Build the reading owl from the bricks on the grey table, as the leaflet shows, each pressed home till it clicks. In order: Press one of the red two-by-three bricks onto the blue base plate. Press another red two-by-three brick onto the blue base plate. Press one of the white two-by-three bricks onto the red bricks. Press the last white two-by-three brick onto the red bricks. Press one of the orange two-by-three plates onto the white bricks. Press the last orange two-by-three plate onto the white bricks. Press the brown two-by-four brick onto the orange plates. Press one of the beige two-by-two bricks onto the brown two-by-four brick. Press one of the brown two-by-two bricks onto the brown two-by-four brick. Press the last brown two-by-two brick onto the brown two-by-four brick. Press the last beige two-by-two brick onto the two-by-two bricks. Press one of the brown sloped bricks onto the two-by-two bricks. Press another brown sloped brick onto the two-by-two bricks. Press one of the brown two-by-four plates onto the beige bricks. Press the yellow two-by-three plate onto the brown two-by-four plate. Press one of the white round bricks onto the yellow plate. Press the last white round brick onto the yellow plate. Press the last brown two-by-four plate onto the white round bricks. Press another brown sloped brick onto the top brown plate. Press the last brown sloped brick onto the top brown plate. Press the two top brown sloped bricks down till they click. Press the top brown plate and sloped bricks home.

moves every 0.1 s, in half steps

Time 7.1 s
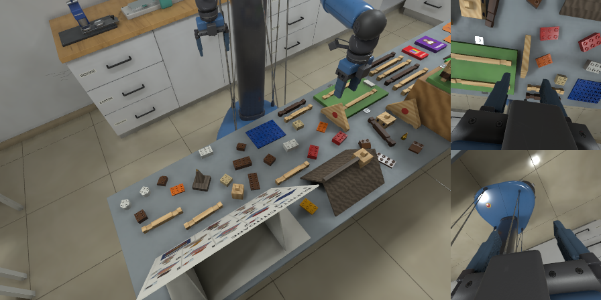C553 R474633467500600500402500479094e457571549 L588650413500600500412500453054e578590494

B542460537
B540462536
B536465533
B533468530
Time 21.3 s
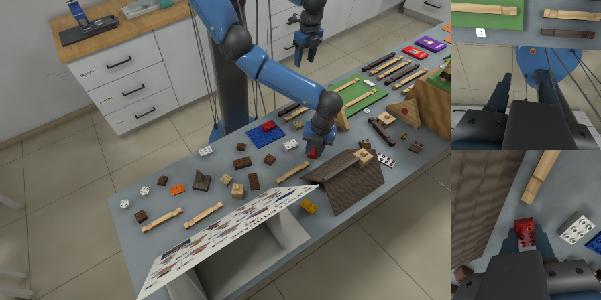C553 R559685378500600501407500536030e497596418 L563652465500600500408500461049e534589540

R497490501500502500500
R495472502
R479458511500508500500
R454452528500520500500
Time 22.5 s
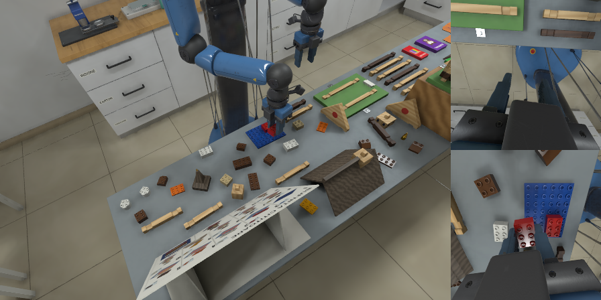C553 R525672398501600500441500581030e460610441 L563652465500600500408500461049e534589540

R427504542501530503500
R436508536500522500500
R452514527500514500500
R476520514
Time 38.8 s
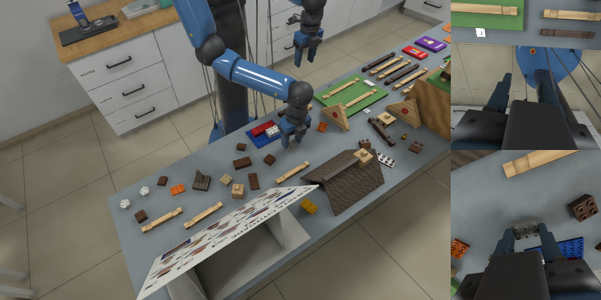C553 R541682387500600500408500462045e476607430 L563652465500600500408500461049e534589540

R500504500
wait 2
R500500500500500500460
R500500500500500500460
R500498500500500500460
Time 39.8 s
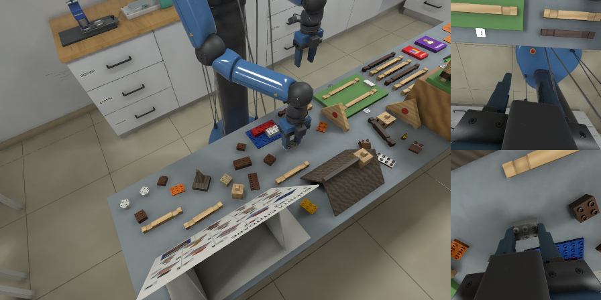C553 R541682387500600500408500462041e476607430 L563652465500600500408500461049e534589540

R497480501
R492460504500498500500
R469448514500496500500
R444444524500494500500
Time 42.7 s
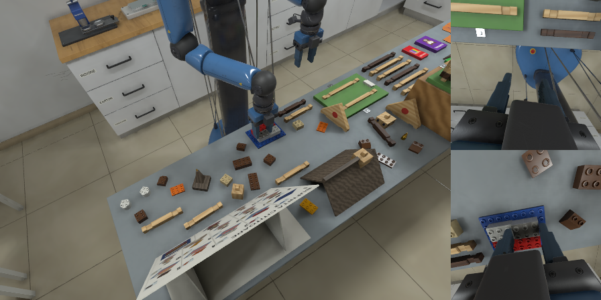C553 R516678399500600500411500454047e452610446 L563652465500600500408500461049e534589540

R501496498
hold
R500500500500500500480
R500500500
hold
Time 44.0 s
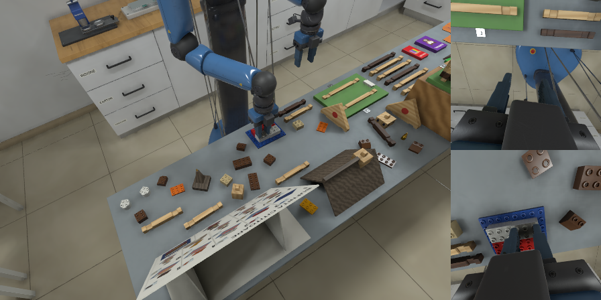C553 R516679399500600500411500454027e452610446 L563652465500600500408500461049e534589540

R500520500
R500526500
R500526500
R500530500
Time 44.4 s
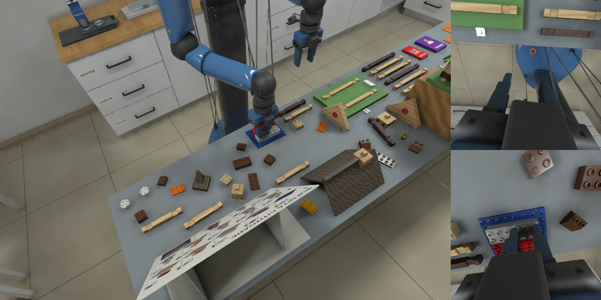C553 R516680399500600500411500454026e453610446 L563652466500600500408500461049e534589540

hold
R497520501
R497502501
R499494502
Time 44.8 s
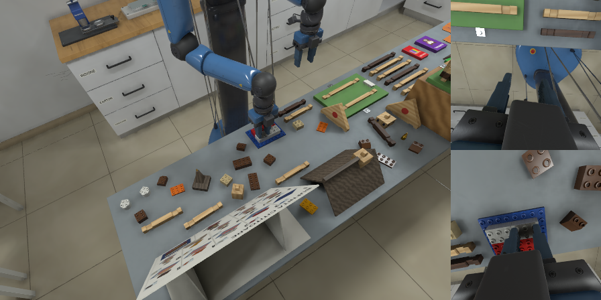C553 R516680399500600500411500454027e453611446 L563652465500600500408500461049e534589540

R500492500
hold
hold
hold
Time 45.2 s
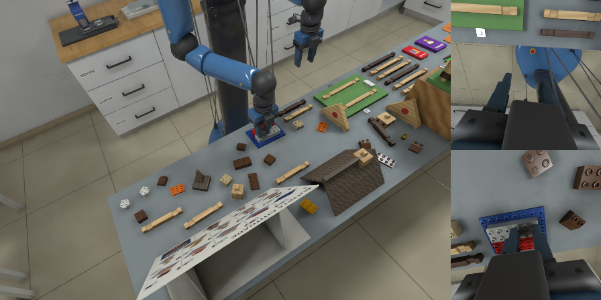C553 R516679399500600500411500454027e452610446 L563652465500600500408500461049e534589540

R508484501500502500511
R519470501500504500500
R545474504500514500500
R567484509500526500500
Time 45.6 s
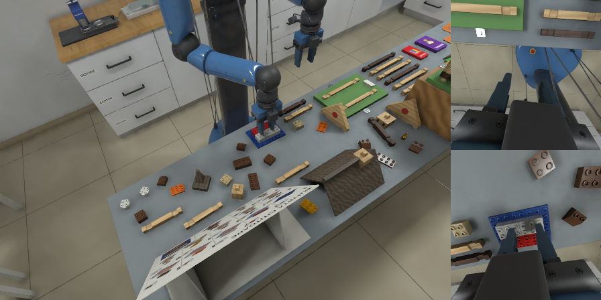C553 R521674399500600500409500459038e455610444 L563652465500600500408500461049e534589540

R572490512500532500500
R569494510500534500500
R563498508501534498500
R557498506501534498500
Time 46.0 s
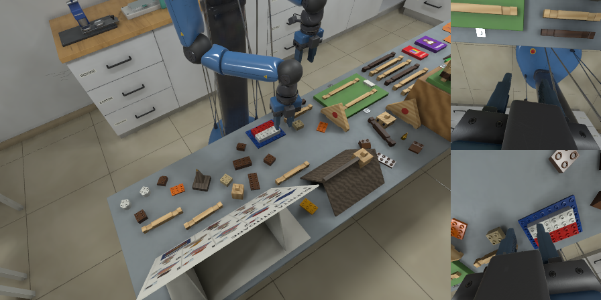C553 R536673401500600500401500483038e465610439 L563652465500600500408500461049e534589540

R555498507500534500500
R555498507500534500500
R555500507501534498500
R555500507501534498500
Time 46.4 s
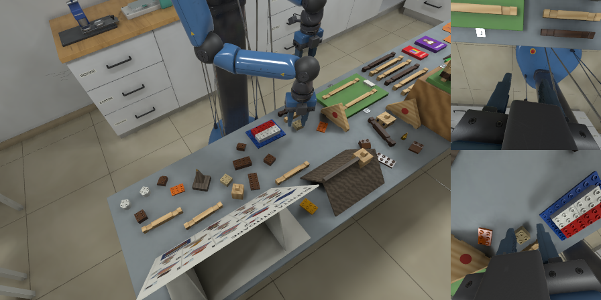C553 R549673403500600500400500510038e476608435 L563652465500600500408500461049e534589540

R557500508500534500500
R561502507500534500500
R563502508501532498500
R567504509501530498500
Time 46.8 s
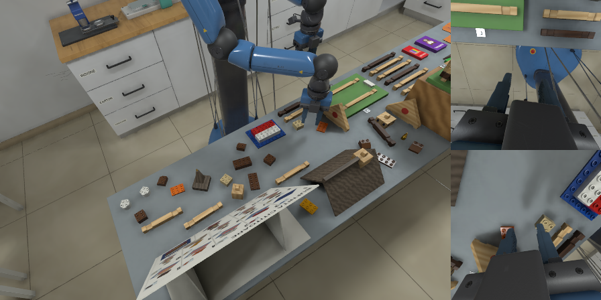C553 R562673405500600500406500535038e488604432 L563652465500600500408500461049e534589540

R565510509500526500500
R557514508500520500500
R535520504
R513524500501504498500
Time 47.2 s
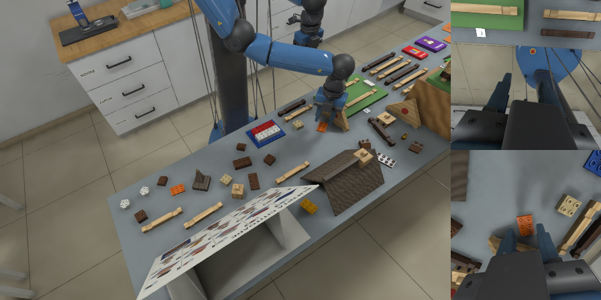C553 R574676406499600500412499548038e500598430 L563652465500600500408500461049e534589540

R500516500
hold
hold
hold
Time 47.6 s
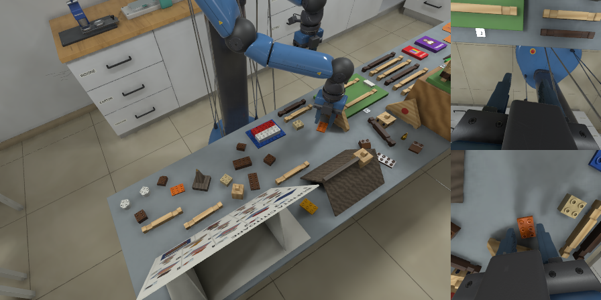C553 R574678406500600500413500549038e501597429 L563652465500600500408500461049e534589540

R500510500500500500492
R500522500
R500526500
R500526500
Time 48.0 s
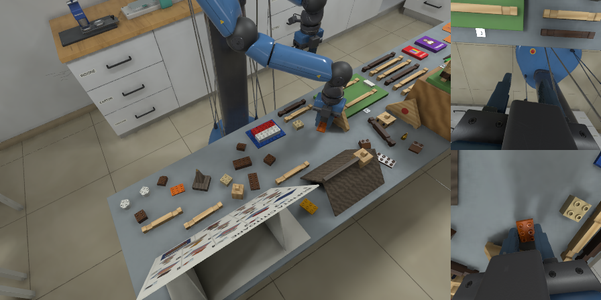C553 R574682406500600500413500549030e502596429 L563652465500600500408500461049e534589540

R500518500
R500510500
hold
hold
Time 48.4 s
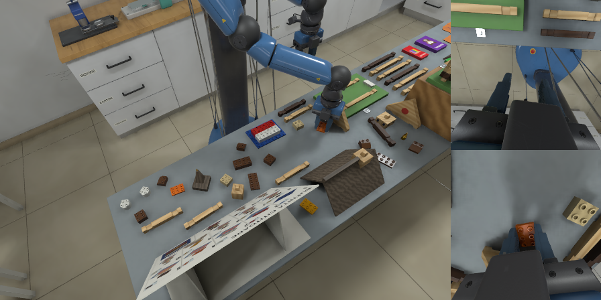C553 R574685406500600500413500549030e504595428 L563652465500600500408500461049e534589540

R500500500500500500470
hold
hold
hold
hold
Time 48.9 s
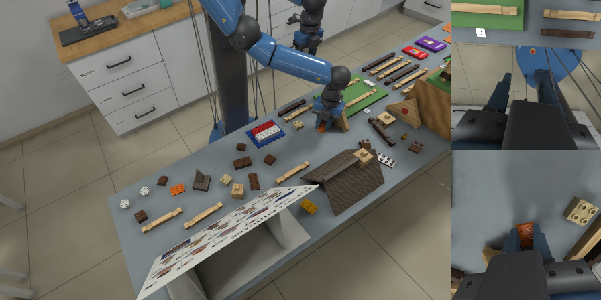C553 R574685406500600500413500549025e504595428 L563652465500600500408500461049e534589540

hold
R498496499
R496478501500496500500
R487458500500492500500
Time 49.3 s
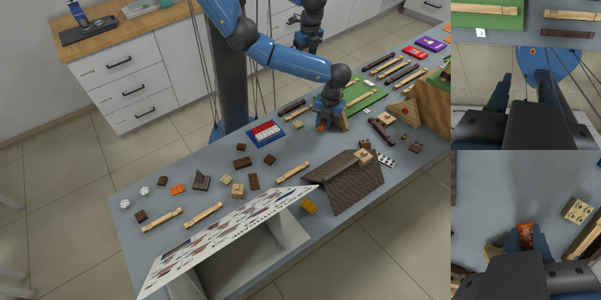C553 R573682406500600500412500547025e502597429 L563652465500600500408500461049e534589540

R466452500500480500500
R444456503500470500500
R435468502499464502500
R435480502499462502500
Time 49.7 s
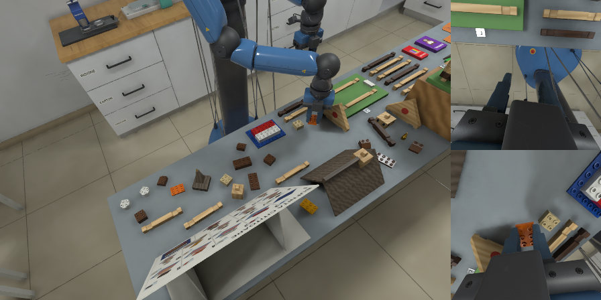C553 R563674406501600500404501529025e488604432 L563652465500600500408500461049e534589540

R440488501499462502500
R442492500500462500500
R442494500502462501500
R442496502501464503500
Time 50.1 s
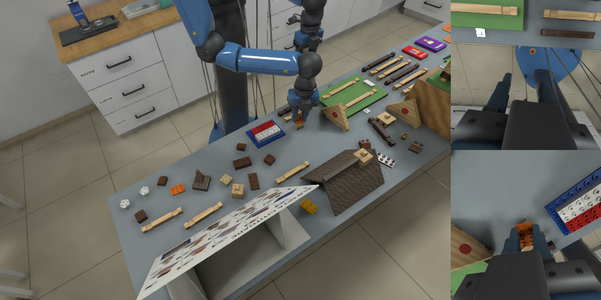C553 R549672407500600500400500497025e476608436 L563652465500600500408500461049e534589540

R442498502499464502500
R440498501500464500500
R438498501500464500500
R434500501500464500500
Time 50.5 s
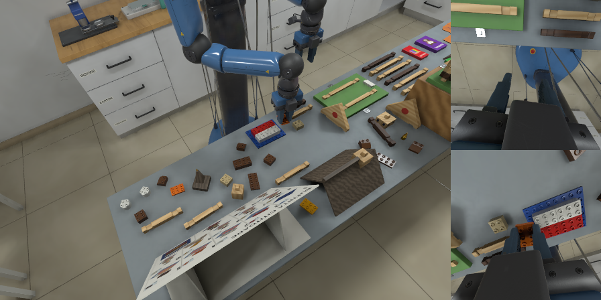C553 R535671407500600500405500469025e464610440 L563652465500600500408500461049e534589540

R434504501500468500500
R438510501499474502500
R457518501499484502500
R478522501
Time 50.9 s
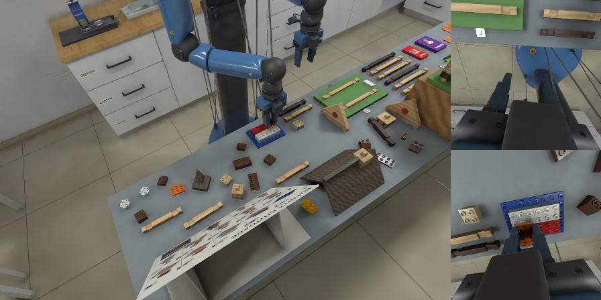C553 R523674407500600500411500454025e454610445 L563652465500600500408500461049e534589540

R494514500
R498504499500500500500
hold
hold
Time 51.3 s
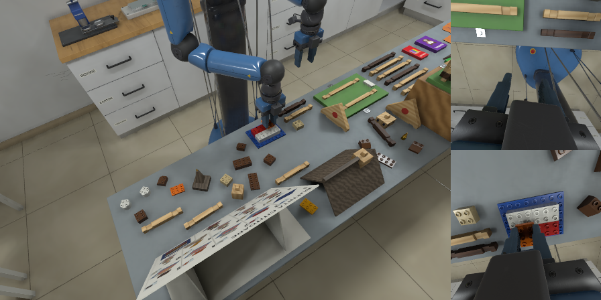C553 R523675407500600500411500454025e453610445 L563652465500600500408500461049e534589540

R500508500
R501516498
R501514498
R501508498498500499500
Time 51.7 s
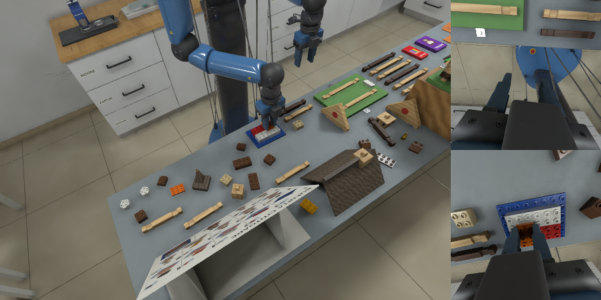C553 R523678407500600500411500454025e453610445 L563652465500600500408500461049e534589540

R500506500
R500508500
R500516500
R500524500
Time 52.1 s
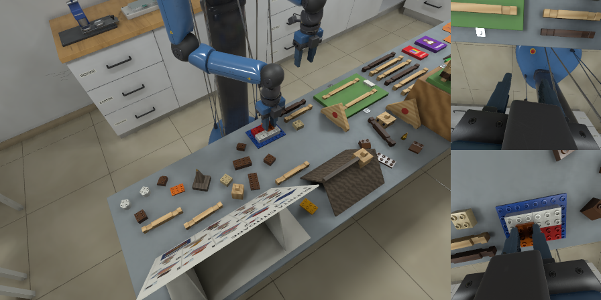C553 R523679407500600499411500454025e453610445 L563652465500600500408500461049e534589540

R500526500
R499528502
R499530502
R499528502
